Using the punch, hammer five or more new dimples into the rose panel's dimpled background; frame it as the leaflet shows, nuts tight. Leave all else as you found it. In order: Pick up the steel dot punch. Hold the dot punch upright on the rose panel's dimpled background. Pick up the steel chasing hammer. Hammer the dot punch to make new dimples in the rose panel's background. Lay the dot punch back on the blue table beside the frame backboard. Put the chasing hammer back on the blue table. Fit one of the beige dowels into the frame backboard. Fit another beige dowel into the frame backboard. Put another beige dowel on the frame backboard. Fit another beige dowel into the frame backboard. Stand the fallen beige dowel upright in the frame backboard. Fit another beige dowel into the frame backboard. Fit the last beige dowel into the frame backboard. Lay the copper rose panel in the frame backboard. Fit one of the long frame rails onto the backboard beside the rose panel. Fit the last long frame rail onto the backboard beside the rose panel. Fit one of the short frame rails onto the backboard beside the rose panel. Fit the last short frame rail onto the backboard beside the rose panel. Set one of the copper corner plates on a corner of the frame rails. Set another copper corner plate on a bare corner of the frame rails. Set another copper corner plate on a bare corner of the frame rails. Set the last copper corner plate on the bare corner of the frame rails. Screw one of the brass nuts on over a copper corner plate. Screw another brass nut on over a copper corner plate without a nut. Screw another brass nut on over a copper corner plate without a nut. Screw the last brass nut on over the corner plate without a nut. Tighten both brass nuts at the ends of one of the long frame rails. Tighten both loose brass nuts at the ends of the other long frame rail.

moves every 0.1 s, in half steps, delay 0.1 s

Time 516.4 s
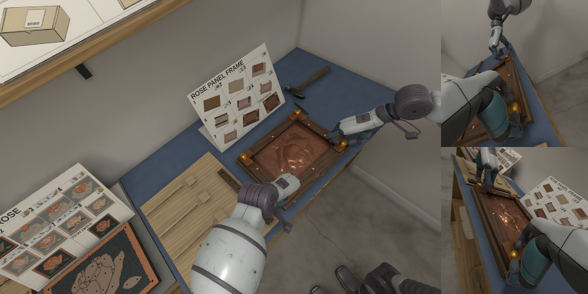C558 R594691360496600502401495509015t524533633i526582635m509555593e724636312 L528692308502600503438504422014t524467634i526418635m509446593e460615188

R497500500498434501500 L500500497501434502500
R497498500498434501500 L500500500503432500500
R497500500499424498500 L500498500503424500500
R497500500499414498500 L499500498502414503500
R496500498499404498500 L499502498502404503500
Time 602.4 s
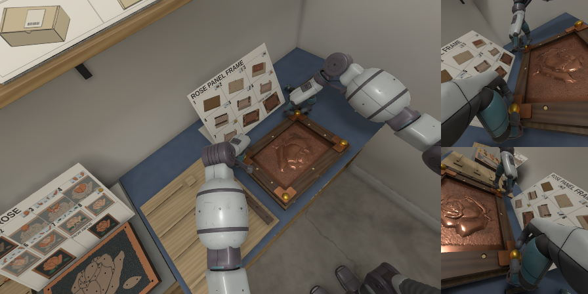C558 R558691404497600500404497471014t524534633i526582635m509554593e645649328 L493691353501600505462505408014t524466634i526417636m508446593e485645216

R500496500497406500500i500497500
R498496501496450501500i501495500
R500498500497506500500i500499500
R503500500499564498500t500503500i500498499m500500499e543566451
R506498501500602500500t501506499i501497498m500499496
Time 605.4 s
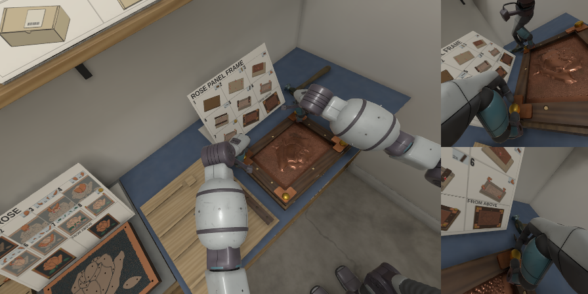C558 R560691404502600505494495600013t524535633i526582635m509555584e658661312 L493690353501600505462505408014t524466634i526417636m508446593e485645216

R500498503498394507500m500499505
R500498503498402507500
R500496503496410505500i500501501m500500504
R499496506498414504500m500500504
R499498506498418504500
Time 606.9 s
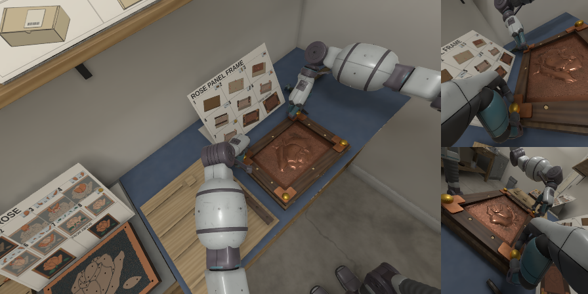C558 R558691404497600496432495427012t524534634i526579636m509554593e650626347 L492691353502600505462505408014t524466634i526417636m508446593e485646216

R504500502500590500500t501504498i500499498m500500497
R506498501500596500500t501507498i500497498m500499496
R502496499501592502500t501506498i501496498m500500496e592550450
R500498500502588503500t501505499i501495499m500500496e573548447
R502502499502582503500m500500496
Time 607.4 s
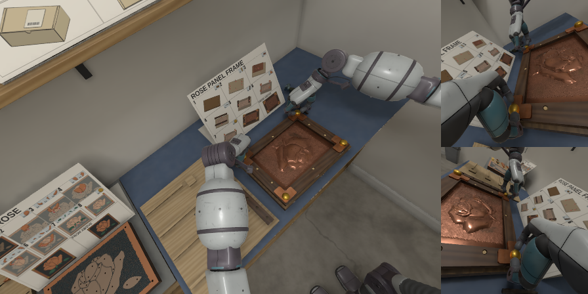C558 R559691404497600499400497496009t523537633i526578634m509554588e674640336 L493690353501600505462505408014t524466634i526417636m508446593e485645216

R502502499501580502500m500500496
R502504499501580502500t501504499i500498500m500500496e516548451
R502504499503582500500i500497499m500500496
R500504497502584499500t501504499i500496498m500500497
R500504497502590499500t502503499i500496498m500501497
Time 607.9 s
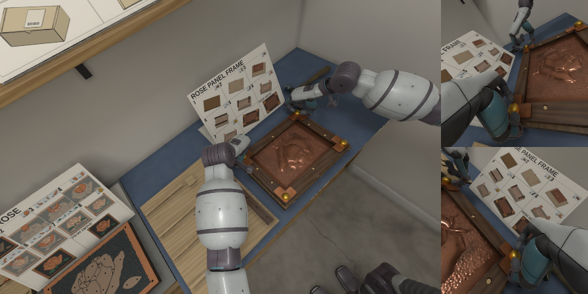C558 R559690404496600502425496566008t523537633i526579635m509554582e676652323 L493691353502600505462505408014t524466634i526417636m508446593e485646215

R502506499503600498500t501502499i500498499m500501499
R500506497502608496500
R500504497502612496500t502503500i501496499
R499504496502616496500t502502500i500498500m500500502e358516462
R496502495502618496500
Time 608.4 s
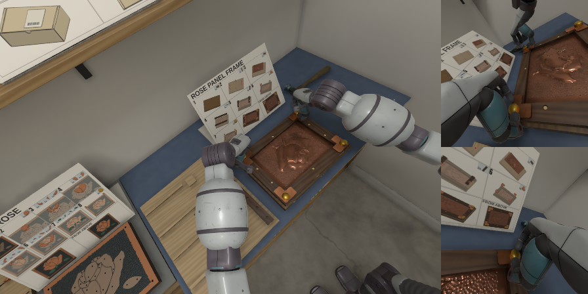C558 R560691404499600504511497599009t523537632i526578634m509555581e647663309 L493691353501600505462505408014t524466634i526417636m508446593e485646216

R495502496501616494500i500498500m500500503
R495504496500616493500e346454503
R495502496500588493500t500501500i500499500m500500501
R498500497501542494500t499500500i500500499m500500498
R502502499502482496500t499499500i500500499m500500498
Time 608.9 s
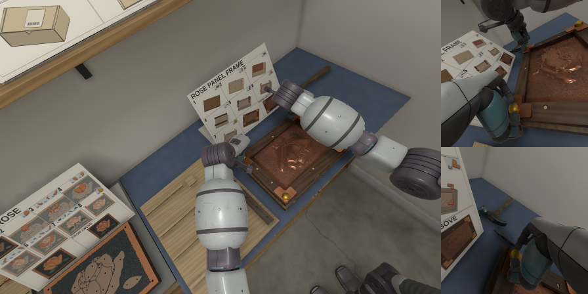C558 R559690403503600503586496551010t524537632i526579635m509555584e616655308 L492691353502600505462505408014t524466634i526417636m508446593e485646216

R503502500500424497500t500498500
R504502502499392498500t500498500i500501500e638542498
R504500502500384500500t500498500
R501498502500384503500i500501500e655512518
R500500503500384503500
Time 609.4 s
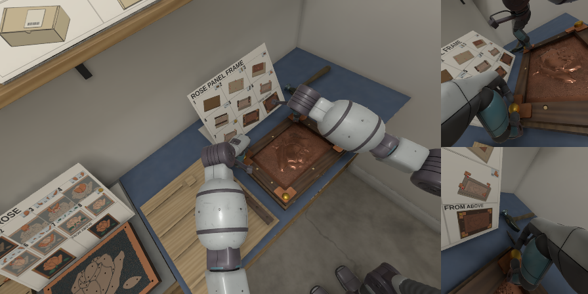C558 R560691404503600505524495597013t523534632i526581634m509555582e648663310 L493690353502600505462505408014t524466634i526417636m508446593e485646216

R500500503499386506500
R500498503499392506500e621456553
R501498502499414506500m500500501
R502496503498456507500i500501500m500499505
Rt501500501i500501501m500500507
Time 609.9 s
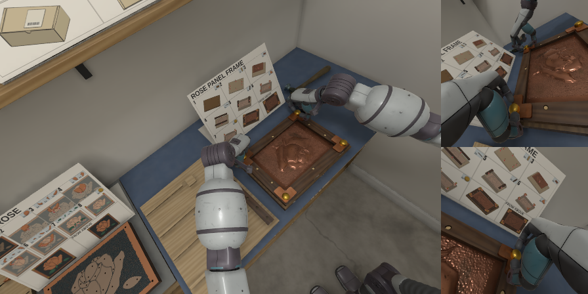C558 R560691404499600505439495579014t523534632i526581634m509555582e674654321 L493690353501600505462505408014t524466634i526417636m508446593e485646216

Rm500500507
R498500501500500500500m500500506
hold
hold
Rm500500501
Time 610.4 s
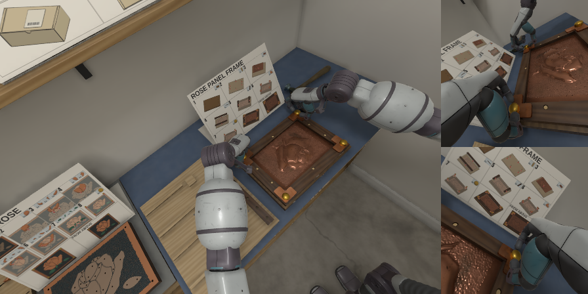C558 R559691404497600504437495578014t524534633i526582635m509554592e674654321 L493691353501600505462505408014t524466634i526417636m508446593e485646216

hold
R499502498
hold
hold
hold
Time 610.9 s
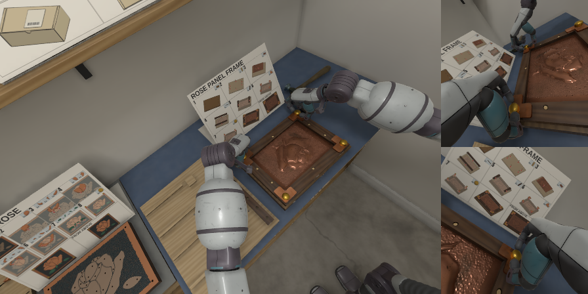C558 R559691404497600504437495578014t524534633i526582635m509554593e674654321 L493691353502600505462505408014t524466634i526417636m508446593e485646216

Re493508490
Re476524473
R500500500e462534458
Re454536454
Re451534454
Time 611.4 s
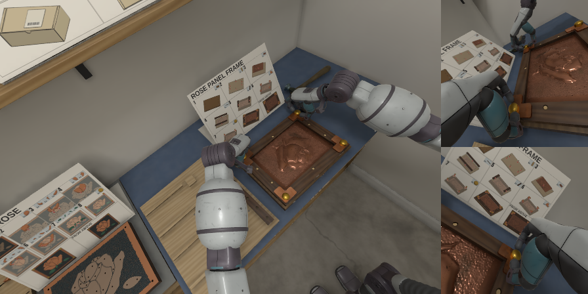C558 R559691404497600504437495578014t524534633i526582635m509554593e667660313 L493691353502600505462505408014t524466634i526417636m508446593e485645216

R500502500e449534453
Re444530454
Re441526454
Re440520455
R500502500e437518454
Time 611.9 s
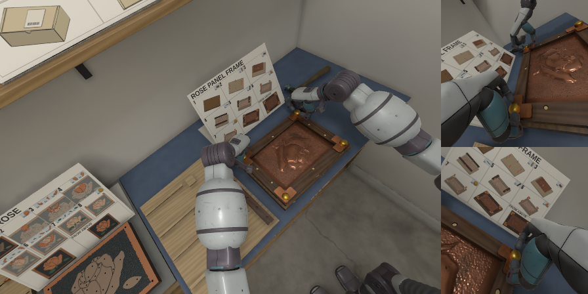C558 R559691404497600503437495578014t524534633i526582635m509554593e652668301 L493691353501600505462505408014t524466634i526417636m508446593e485645216

Re435514456
Re435512458
Re433508460
R500500500e440504465
Re466500480
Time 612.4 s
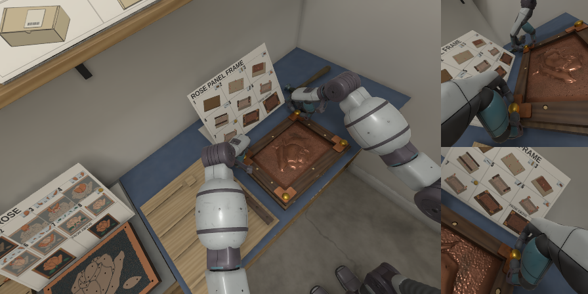C558 R559691404497600503437495577014t524534633i526582635m509554593e635671290 L493691353502600505462505408014t524466634i526417636m508446593e485646216

hold
hold
hold
R500500500
R500500500500494500500
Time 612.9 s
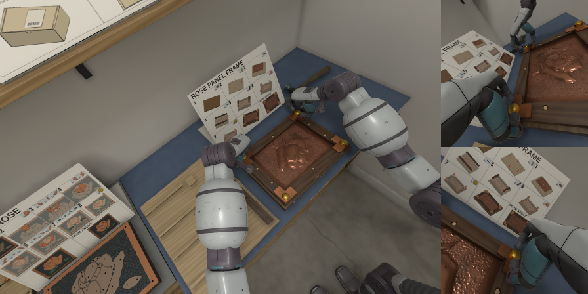C558 R559691404497600504437495578014t524534633i526582635m509554593e633670289 L493691353501600505462505408014t524466634i526417636m508446593e485646216

R498500501500460500500
R498500501500422500500e559476578
R501500504498398501500
R498500504498388501500e535442616
R498500504497386502500
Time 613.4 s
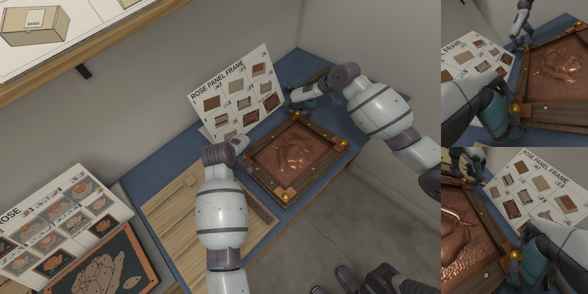C558 R559691404497600502402496518014t524534633i526582635m509554593e645662310 L493691353501600505462505408014t524466634i526417636m508446593e485646216

R494500499497384502500
R497496500497384502500e457400611
R497498500497386500500i500499500
R498496501497418500500i500496500
R500496500497464500500i500495500
